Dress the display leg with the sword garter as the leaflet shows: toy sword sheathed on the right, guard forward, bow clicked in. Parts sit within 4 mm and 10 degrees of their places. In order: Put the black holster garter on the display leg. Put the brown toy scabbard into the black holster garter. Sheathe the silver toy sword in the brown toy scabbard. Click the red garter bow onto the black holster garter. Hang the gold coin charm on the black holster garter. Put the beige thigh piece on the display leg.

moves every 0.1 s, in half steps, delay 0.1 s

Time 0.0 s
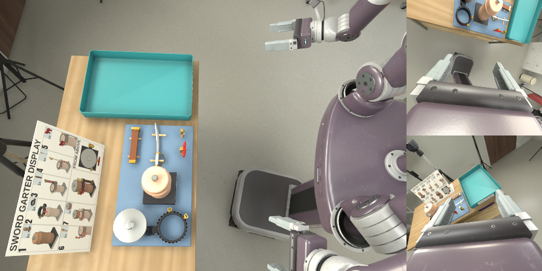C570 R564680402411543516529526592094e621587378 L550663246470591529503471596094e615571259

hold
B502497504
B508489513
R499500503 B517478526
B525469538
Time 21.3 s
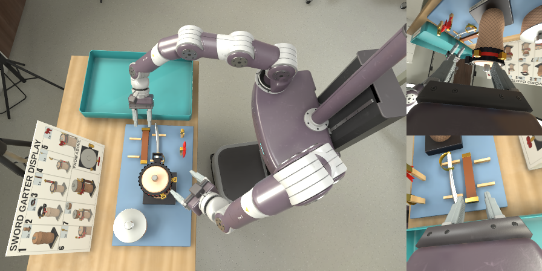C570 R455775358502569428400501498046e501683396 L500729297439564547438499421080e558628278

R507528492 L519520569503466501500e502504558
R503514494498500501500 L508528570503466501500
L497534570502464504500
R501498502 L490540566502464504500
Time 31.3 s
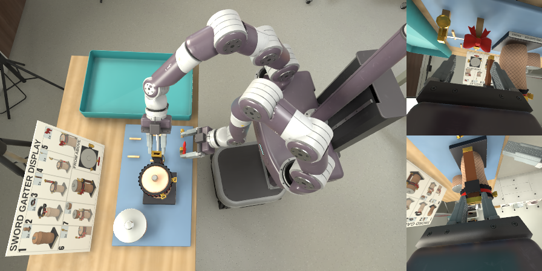C570 R474731317498572431600500497034e523642372 L496754332420560500499499400080e546651329

hold
hold
hold
R502498499500500500521
hold
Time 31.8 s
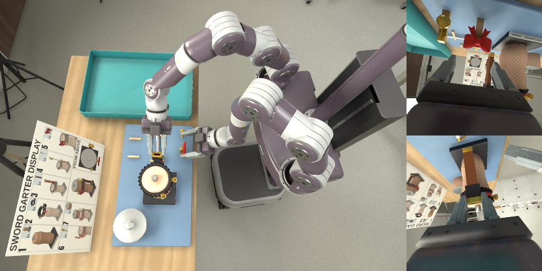C570 R474732317498572431600500497046e523642372 L496754332420560500499499400080e546651329

hold
hold
hold
hold
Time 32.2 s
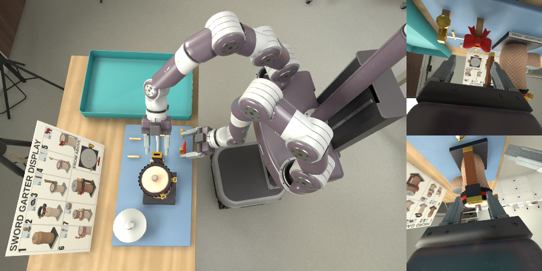C570 R474732317498572431600500497055e523642372 L496754332420560500499499400080e546651329

hold
hold
hold
R504486507
R502476517500500500505
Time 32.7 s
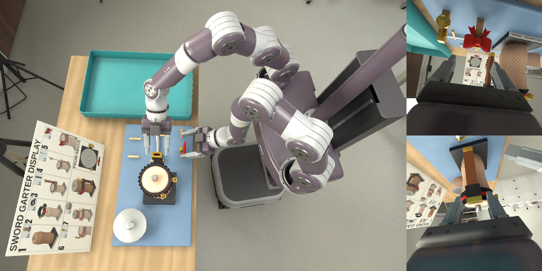C570 R474731317498572431600500497055e524641373 L496754332420560500499499400080e546651329

R501478527509500500500
R501492531518498499500
R500530534527498499500
R497568533531498499500
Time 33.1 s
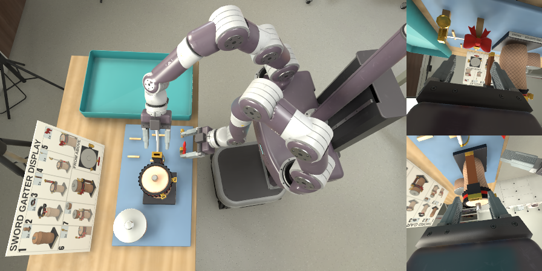C570 R474729323499578437600500498060e525640374 L496754332420560500499499400080e546651329

R497590524530498500500
R496598514527498499500
R497600506525498500500
R499598503523500501500
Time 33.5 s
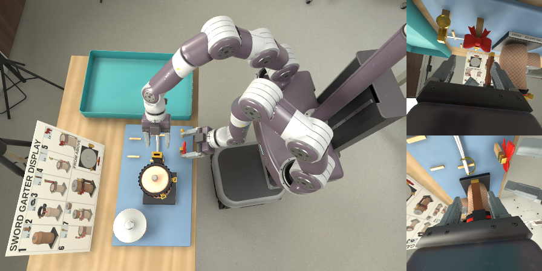C570 R473752328501590457600498500060e518650369 L496754332420560500499499400080e546651329

R500588504521500500500
R502576504518500499500
R502554504512500501500
R501534502508500502500
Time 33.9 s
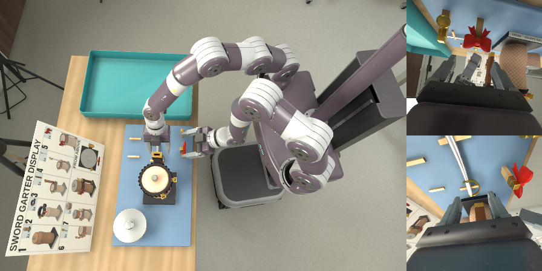C570 R473768329502595469600498500060e513660364 L496754332420560500499499400080e546651329

R503516501
hold
R502498499500500500500
hold
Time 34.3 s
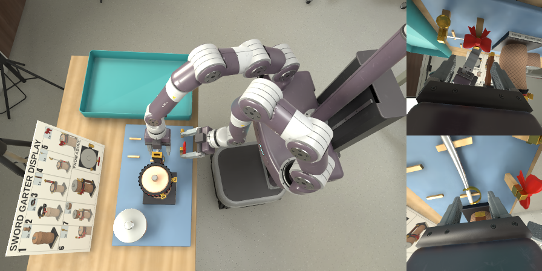C570 R473770329501596471600499500060e513662363 L496754332420560500499499400080e546651329

hold
R502508495
R502520487
R502530483
